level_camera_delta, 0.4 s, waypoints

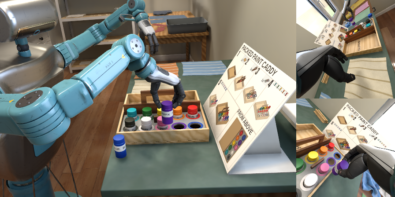R 32 363 726, -1 99 10, 99 0 16, 29, tips 15 24 124, 21 68 125, 4 68 125. L -21 314 1201, 0 100 1, -55 0 84, 54, tips 15 -12 124, 22 -81 126, 4 -81 126. Base. Camera 518, -3 42 90, 100 7 0

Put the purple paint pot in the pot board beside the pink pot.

R538512541501506499485t501516496i499488497m500494498 L500500500499499500501t500500500i500501500m500500500 B500500500
